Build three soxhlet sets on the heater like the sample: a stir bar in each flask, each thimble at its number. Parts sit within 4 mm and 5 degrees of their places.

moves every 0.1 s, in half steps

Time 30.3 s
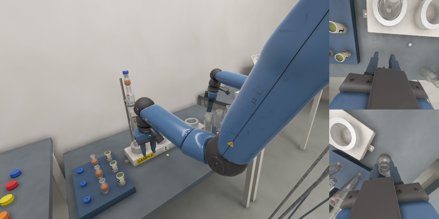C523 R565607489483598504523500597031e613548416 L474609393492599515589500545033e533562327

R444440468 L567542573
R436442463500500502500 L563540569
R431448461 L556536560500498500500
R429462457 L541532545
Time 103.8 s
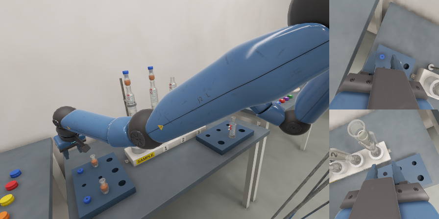C523 R552581453479582553593500537043e617579384 L395599389464587534568500573044e488545335

R500536498e498540500 L500536500e500540500
R500540498e500540500 L500540500e500540500
R500540500e500540500 L500540500e500540500
R500538500e500540500 L502538500e500542500
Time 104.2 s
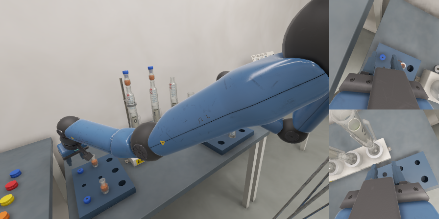C523 R552591453479582553593500537043e617588384 L394609389464587534568500573044e488554335

R500538500e500540500 L502538500e500540500
R500536500e498538502 L500536500e500540500
R500528500e494538504 L500528500e500540500
R500518500e496528504 L500518498e500530500
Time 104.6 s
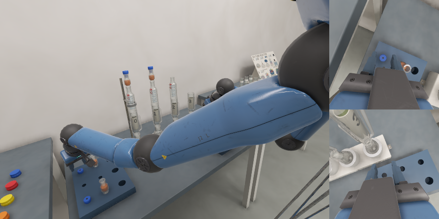C523 R552598453479582553593500537043e617597384 L395616389464587534568500573044e488563335

Re498512502 Le500512500
hold
L502500500
hold
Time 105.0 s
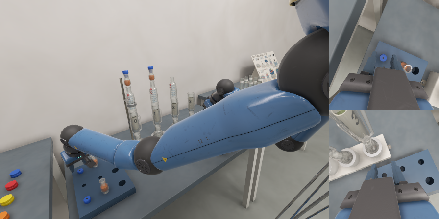C523 R552598453479582553593500537043e616598384 L395616389463587534568500573044e488565334

hold
R500502500 L500512500
L500522500
L500522500
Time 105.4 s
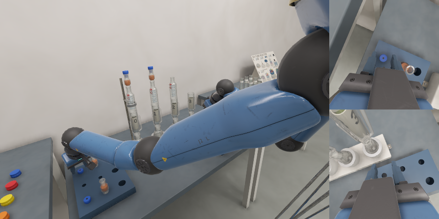C523 R552598453479582553593500537043e617598384 L395619389464587534568500573044e488565335

L500520500
L500514500
L500510500
hold
